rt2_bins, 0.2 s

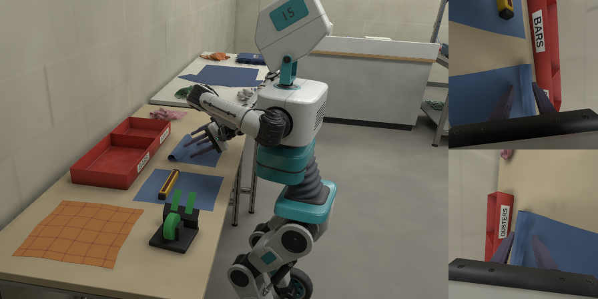R 522 -148 40, 82 23 -53, -51 -14 -85, 47. L 485 -14 39, 82 23 -53, 51 14 85, 47. Base. Camera -272 1360 770, 36 -84 -42, -91 -41 5

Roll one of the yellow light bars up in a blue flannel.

0 121 126 133 128 128 128 154 121 126 133 128 128 128 154 128 128 128
